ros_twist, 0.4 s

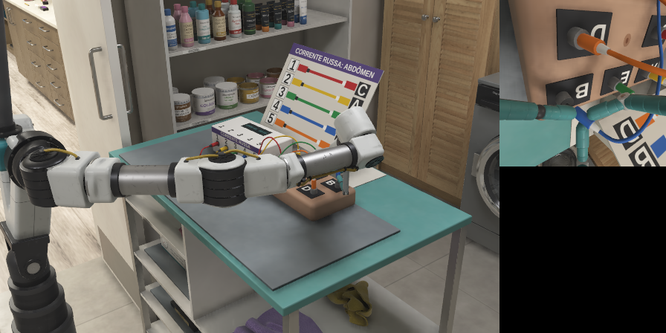R 799 -318 85, 32 54 -78, 40 67 63, 13, tips 0 -15 165, 11 6 166, -10 5 166. Base. Camera -176 -1384 832, 49 75 -44, 83 -56 -4

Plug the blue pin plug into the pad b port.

twist: {linear: {x: -0.014, y: -0.021, z: -0.009}, angular: {x: -0.42, y: 0.26, z: -0.02}}
gripper: {position: 0.000}
thumb: {thumb_x: 0.000, thumb_y: -0.002, thumb_z: 0.001}
index: {index_x: -0.003, index_y: -0.001, index_z: 0.000}
middle: {middle_x: 0.003, middle_y: 0.001, middle_z: 0.000}
cmd_vel: {linear: {x: 0.000, y: 0.000}, angular: {z: 0.000}}
